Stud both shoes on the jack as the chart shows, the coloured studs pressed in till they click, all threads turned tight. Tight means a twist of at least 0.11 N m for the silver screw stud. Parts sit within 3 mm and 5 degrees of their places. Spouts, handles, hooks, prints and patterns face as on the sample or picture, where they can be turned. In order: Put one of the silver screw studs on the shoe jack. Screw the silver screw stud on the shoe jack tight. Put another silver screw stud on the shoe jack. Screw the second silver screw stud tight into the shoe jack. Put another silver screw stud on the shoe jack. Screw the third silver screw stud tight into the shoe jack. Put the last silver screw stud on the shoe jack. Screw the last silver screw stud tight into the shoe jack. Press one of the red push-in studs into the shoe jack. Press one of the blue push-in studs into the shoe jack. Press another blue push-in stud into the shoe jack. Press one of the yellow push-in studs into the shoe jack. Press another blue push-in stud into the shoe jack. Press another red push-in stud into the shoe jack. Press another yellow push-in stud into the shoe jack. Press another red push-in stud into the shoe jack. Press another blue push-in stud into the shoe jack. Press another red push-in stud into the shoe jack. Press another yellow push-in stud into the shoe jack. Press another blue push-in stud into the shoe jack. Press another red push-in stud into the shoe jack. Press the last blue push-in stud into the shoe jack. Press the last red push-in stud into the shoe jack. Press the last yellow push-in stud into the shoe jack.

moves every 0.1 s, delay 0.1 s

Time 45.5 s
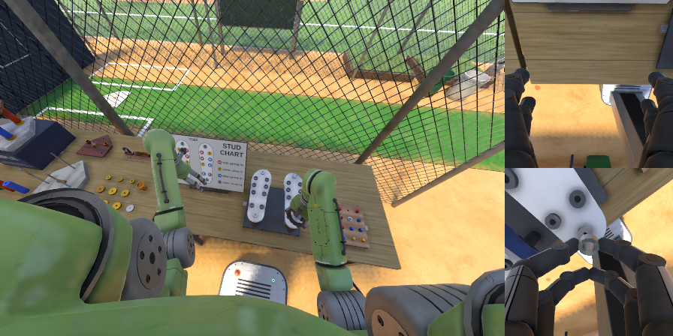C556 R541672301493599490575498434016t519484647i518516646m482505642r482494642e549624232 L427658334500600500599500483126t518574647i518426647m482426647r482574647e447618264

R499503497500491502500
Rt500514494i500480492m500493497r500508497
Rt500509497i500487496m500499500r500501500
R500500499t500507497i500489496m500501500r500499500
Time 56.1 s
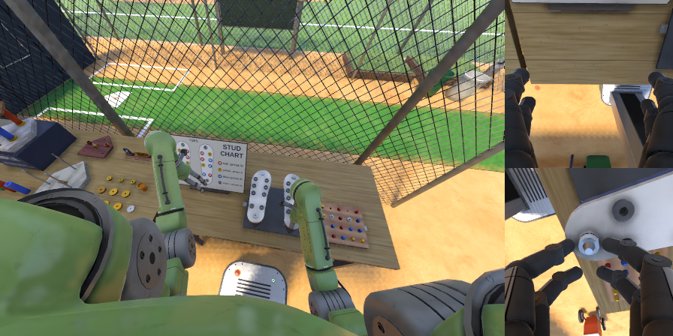C556 R547683301513599494541500591028t518478647i518522647m482518646r482483645e549642231 L427660334500600500599500483126t518574647i518426647m482426647r482574647e447620263

R501499503500466500500r500497501e501497494
R501500505500448500500r500498501
R500500507500441500500
R498500506500440500500
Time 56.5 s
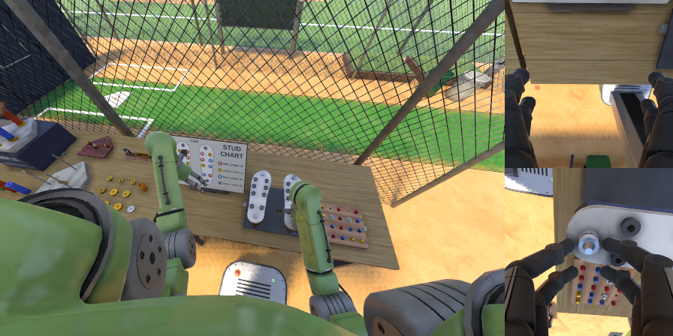C556 R547683304514599503477501597028t519478647i518522646m482521646r482478647e549642229 L427661334500600500599500483126t518574647i518426647m482426647r482574647e447621263

R497499506501440500500
R495499505501441501500m500501501
R494499504500441500500
R494499502500440500500
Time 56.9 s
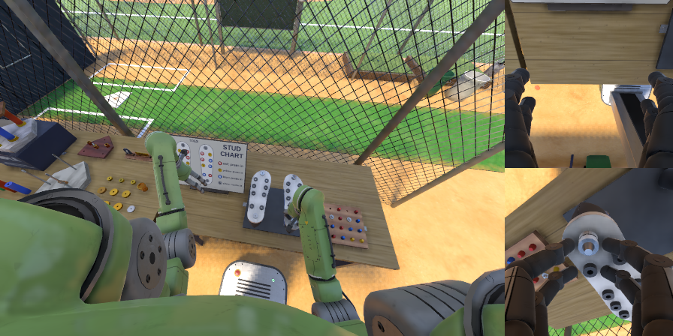C556 R545683307507599512415500553028t519478647i518522646m482522647r482478647e549641226 L427660334500600500599500483126t518574647i518426647m482426647r482574647e447621263

R493500500500440500500
R492500499500441500500
R493500497500441500500
R494499496501440500500
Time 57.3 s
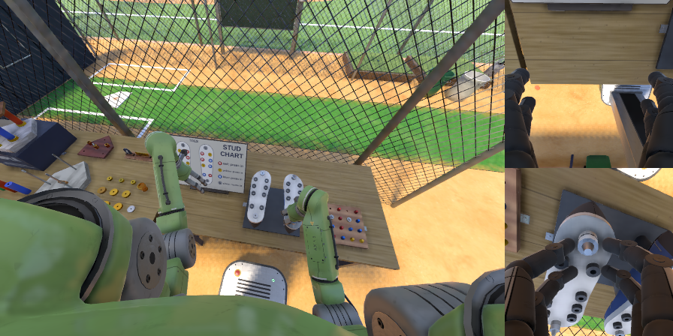C556 R541683307494599512409500458028t519478647i518522646m482522647r482478647e549639225 L427660334500600500599500483126t518574647i518426647m482426647r482574647e447621263

R494499494501440500500
R495499493500440500500
R497500492500440500500
R499500492500440500500
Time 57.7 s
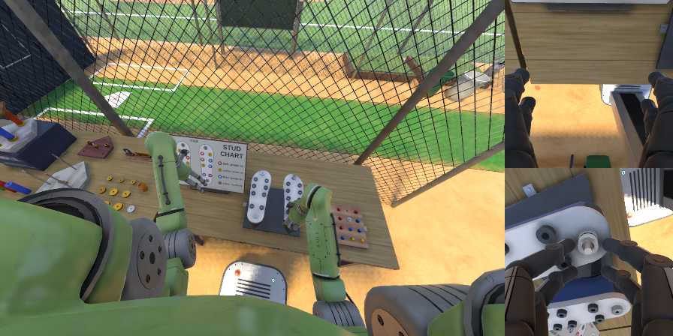C556 R539683305487599505464500407028t519478647i518522646m482522647r482478647e549637226 L427660334500600500599500483126t518574647i518426647m482426647r482574647e447621263

R501499491500440500500
R502499491500440500500
R503500492500440500500
R505500493500440500500t500505500i500496501m500494500r500505500
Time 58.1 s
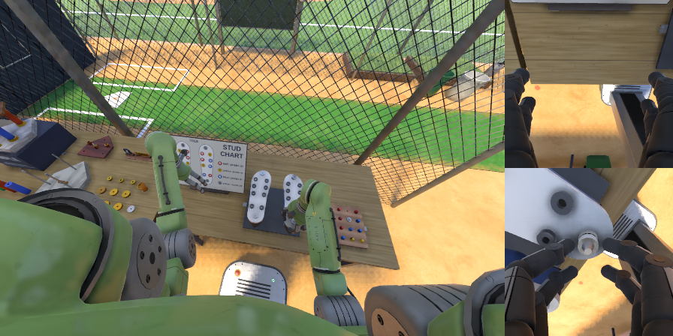C556 R539683301488599493550500413028t519478647i518522646m482522647r482478647e549633229 L427660334500600500599500483126t518574647i518426647m482426647r482574647e447621263

R506499494500440500500i500491501
R505499495500451501500t500505500i500495500m500494499r500505500
R503499497500475501500t500501500i500494500m500494500r500505500
R501500499501493500500t500504498i500493497m500494498r500506498
